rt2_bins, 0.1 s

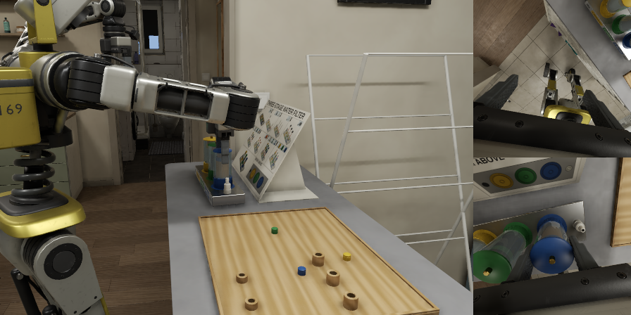R 465 -149 127, 0 -1 -100, -50 -86 1, 57. L 320 180 361, 0 0 -100, 0 -100 0, 110. Base. Camera -294 -958 414, 69 68 -25, 70 -71 0

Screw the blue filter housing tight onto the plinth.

0 128 128 128 128 128 128 96 128 128 128 128 128 128 0 128 128 128
